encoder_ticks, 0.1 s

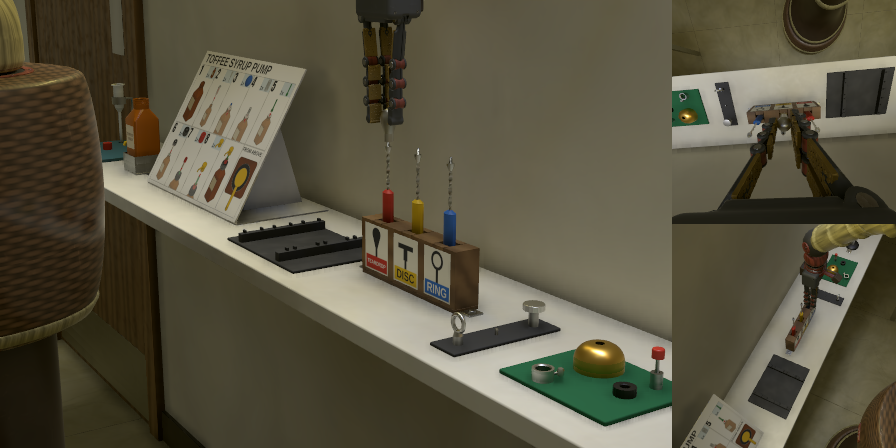R joints 47 22 25 94 0 38 -29, 426 -420 263, 0 -1 -100, 30 95 -1, 21. Torso joints 427. Camera -669 -1382 482, 69 67 -25, 70 -72 -1
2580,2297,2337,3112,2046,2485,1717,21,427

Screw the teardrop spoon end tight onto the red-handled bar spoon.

2529,2276,2331,3122,2053,2505,1745,0,427
